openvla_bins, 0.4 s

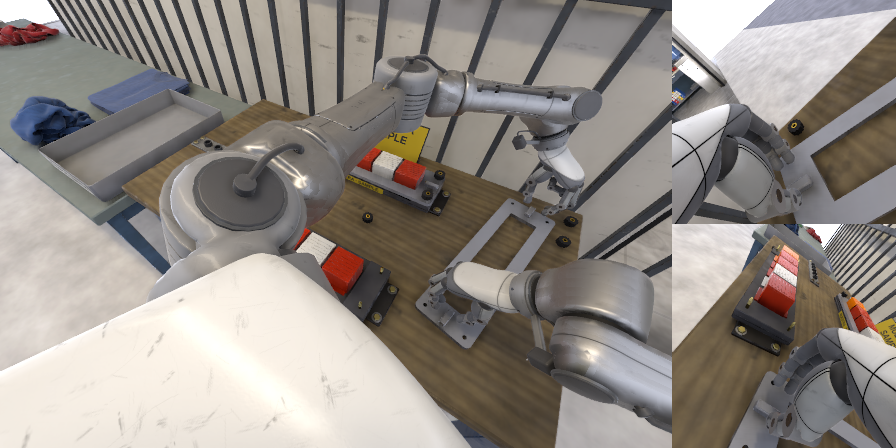R 215 160 513, 0 62 79, -69 -56 45, 30, tips 15 28 134, 26 74 135, 7 74 135, -11 44 71. L 504 -50 679, 0 62 78, -69 -56 45, 30, tips 15 -27 134, 26 -73 135, 7 -74 135, -11 -44 71. Base. Head 58 52. Camera 1405, 0 -62 -79

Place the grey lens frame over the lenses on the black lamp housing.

128 129 129 128 128 128 75 128 128 128 128 127 128 128 128 128 128 128 128 128 129 129 128 128 128 73 128 128 128 128 128 128 128 128 128 128 128 128 128 128 128 128 128
